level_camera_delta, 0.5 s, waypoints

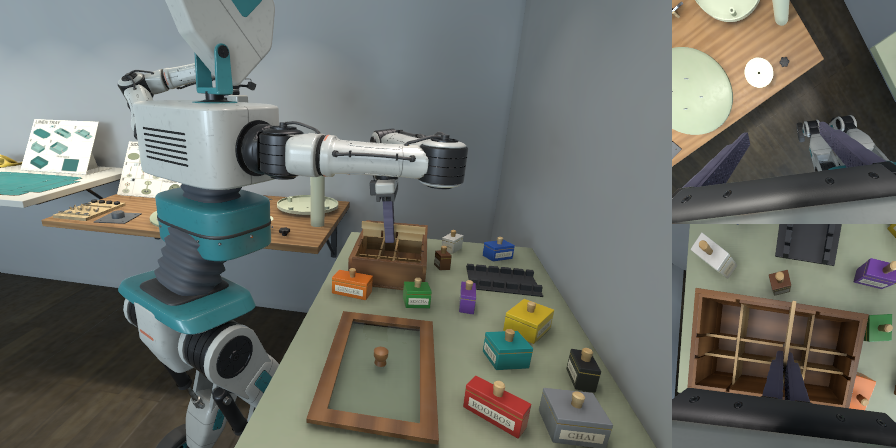R 154 393 1053, 10 99 -1, -21 1 -98, 4. L -348 204 1420, 0 100 0, 78 0 -62, 128. Camera 480, 1 32 95, 100 -2 0

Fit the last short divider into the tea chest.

R500519500499500497496 L500500500
